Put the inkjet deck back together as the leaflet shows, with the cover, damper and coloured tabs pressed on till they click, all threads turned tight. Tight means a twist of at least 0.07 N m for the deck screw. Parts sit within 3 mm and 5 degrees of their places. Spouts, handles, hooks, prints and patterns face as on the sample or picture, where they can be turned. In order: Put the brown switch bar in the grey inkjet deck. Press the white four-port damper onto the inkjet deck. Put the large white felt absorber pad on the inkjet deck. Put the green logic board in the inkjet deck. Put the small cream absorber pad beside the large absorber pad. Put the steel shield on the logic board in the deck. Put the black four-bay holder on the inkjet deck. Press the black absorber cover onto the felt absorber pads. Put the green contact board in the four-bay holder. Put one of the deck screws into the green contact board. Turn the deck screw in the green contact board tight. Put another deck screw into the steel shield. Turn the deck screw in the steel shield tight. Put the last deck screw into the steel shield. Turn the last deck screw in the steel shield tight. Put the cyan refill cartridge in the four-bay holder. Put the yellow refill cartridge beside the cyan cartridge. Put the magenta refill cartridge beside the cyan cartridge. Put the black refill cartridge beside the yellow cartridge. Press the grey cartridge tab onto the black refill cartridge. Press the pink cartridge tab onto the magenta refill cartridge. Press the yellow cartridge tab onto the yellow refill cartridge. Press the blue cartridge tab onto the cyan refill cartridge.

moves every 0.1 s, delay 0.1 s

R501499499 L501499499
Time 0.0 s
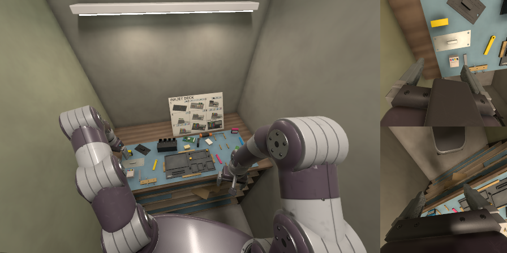C545 R548672318500600501402500518094e550553286 L398679363499600501598501482094e425573320

R504500497500501500500 L504499498500498500500
R509500495500503500500 L508499496500496500500
R519501492500506500500 L515499493500492500500
R529502488500509500500 L524498490500487500500
R539503483500512500500 L534498487500481500500
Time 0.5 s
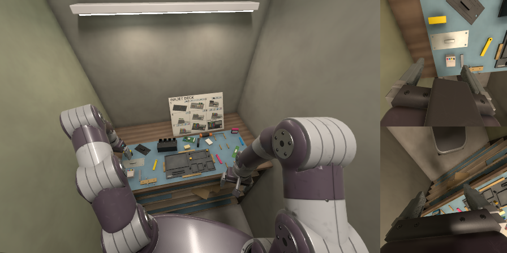C545 R554673316500600501403500525094e553552285 L403679361499600500600501491094e427572319

R548503480500515500500 L542498485500477500500
R552503478500517499500 L541498485500477500500
R553504478500517499500 L535499487500480500500
R552504478500517499500 L526500490500485499500
R553504478500517499500 L517499493500490499500
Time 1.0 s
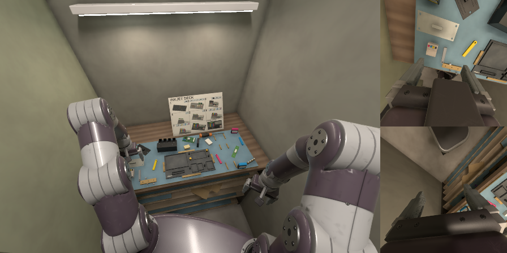C545 R579675306499600501414499551094e567553282 L422679354499600501596501529094e437565318

R548503479500515499500 L509499496500495500500
R542503481499513499500 L505499497500498500500
R532502486499510498500 L502499498
R521501491500507498500
R512500494500504499500
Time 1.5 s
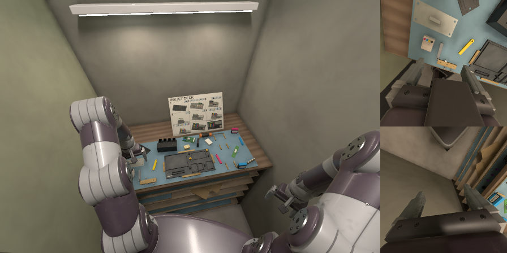C545 R600677297500600501429499570094e581555277 L425679353499600501593501536094e439563317

R506499497500502499500
hold
hold
hold
hold
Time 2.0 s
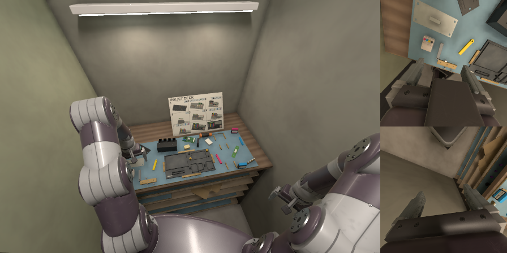C545 R603677296501600501431500572094e583555276 L425679353499600501593500536094e440564317

hold
R500499498
L500498498
hold
L500499499
hold
B501500501
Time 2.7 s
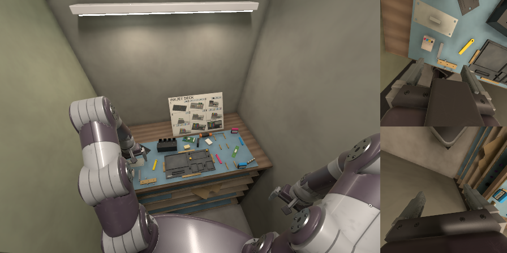C545 R603676296501600501431500572094e583555276 L425679353499600501593500536094e440563317

B506497510
B516491524
B526486540
B535482553
B542479562
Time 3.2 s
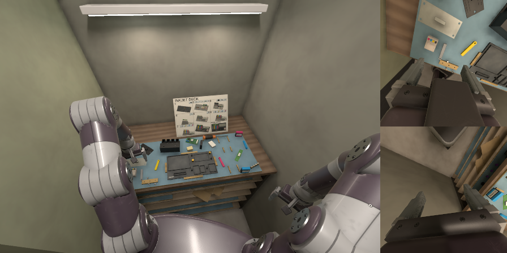C545 R604676297501600501431500572094e584555278 L426679354500600501593500536094e441563319

B546477567
B546478569
B544479567
B538481559
R498498498500500500500 B531484547
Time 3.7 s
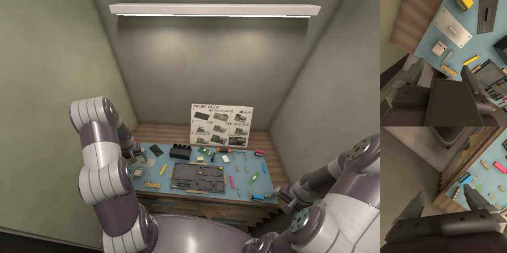C545 R603677296501600501431500572094e582555276 L425679353499600501593501536094e439563316

B522489534
B511494517
hold
hold
R499499498
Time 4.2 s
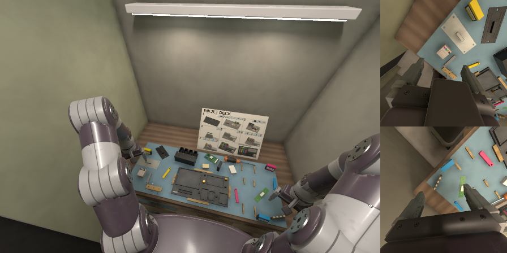C545 R603677295501600500431500572094e582555274 L425679352499600501593501536094e439563315

hold
hold
hold
hold
hold
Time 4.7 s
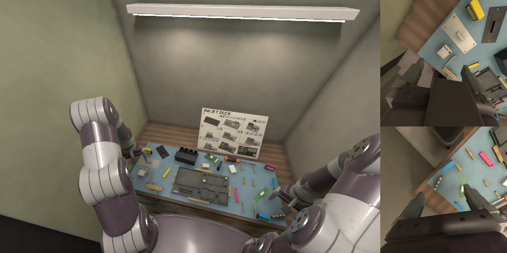C545 R603677296501600500431500572094e583555276 L425679353499600501593501536094e440563317

hold
hold
hold
hold
hold
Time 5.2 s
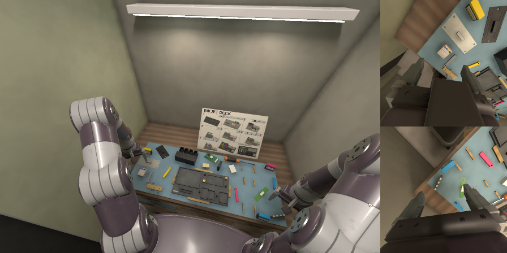C545 R603676296501600501431500572094e583555276 L426679353499600501593500536094e440563317

hold
R501503498500503500460 L500501499500497500469
R503507498500507500460 L500504499500493500500
R506514499500513500460 L501509499500486500500
R509520498500519500468 L501514499500479500500
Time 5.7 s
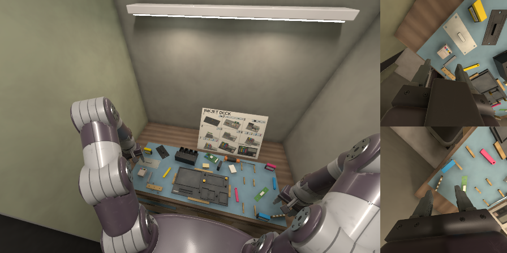C545 R604679296501600500436500577054e584556277 L426680353499600501590500543063e440564318

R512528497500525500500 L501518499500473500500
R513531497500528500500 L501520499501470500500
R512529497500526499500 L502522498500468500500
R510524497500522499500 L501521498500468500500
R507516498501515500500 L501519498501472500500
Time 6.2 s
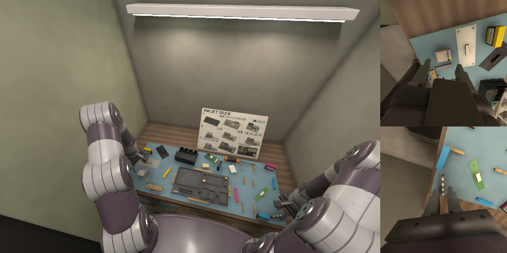C545 R610694294500600500477500597022e595568282 L426691353499600500555500583063e438571322

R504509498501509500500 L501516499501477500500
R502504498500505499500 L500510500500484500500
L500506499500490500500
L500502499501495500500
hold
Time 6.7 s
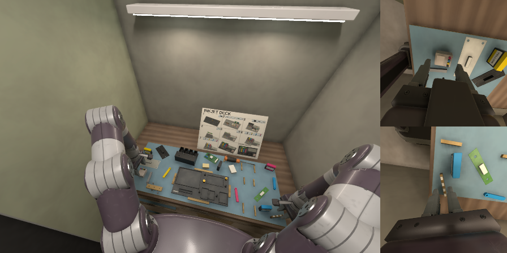C545 R612698294501600500490500599022e599573284 L427698353500600501525500597063e437577326

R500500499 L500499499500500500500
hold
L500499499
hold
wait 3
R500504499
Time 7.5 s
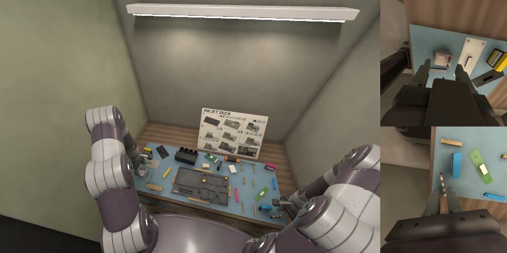C545 R612698294501600500489500599022e599573284 L427698353500600501525499597063e437577326

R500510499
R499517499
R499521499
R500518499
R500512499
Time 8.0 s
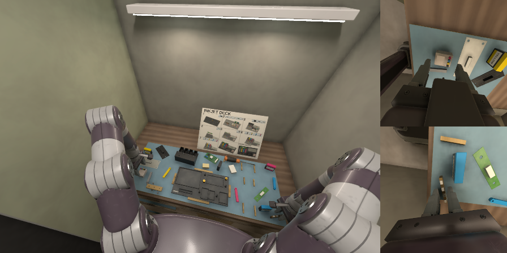C545 R612706294500600500489500599022e602579286 L427698353500600501525499597063e437577326

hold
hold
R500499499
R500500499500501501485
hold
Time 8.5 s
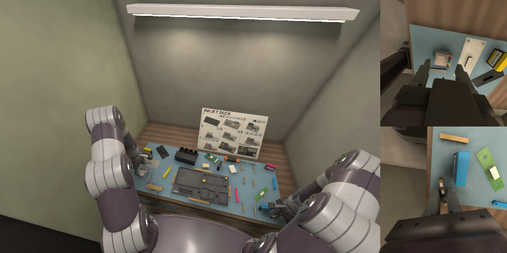C545 R612709294501600500490500599021e603582287 L427698353500600501525499597063e437577326

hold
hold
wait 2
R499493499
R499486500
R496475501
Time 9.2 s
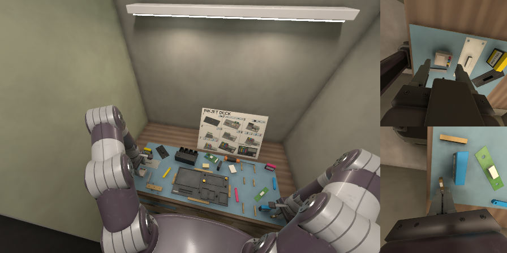C545 R612707294500600500490500600007e603582287 L426698353500600501525499597063e437577326

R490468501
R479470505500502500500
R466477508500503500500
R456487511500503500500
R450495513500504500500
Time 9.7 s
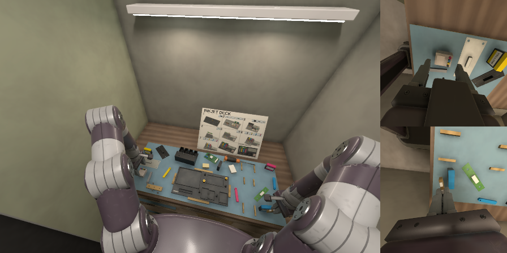C545 R601693297500600501493500600007e592569286 L427698353500600501525499597063e437577326

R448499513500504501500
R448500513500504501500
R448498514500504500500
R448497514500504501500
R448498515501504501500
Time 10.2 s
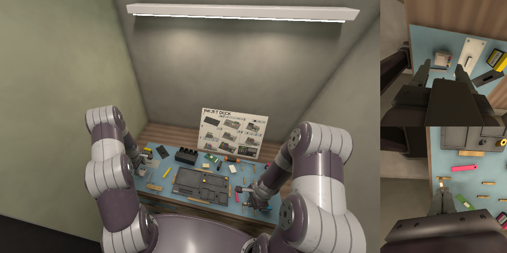C545 R572693304501600500500500600007e572567296 L427698353500600501525499597063e437577326

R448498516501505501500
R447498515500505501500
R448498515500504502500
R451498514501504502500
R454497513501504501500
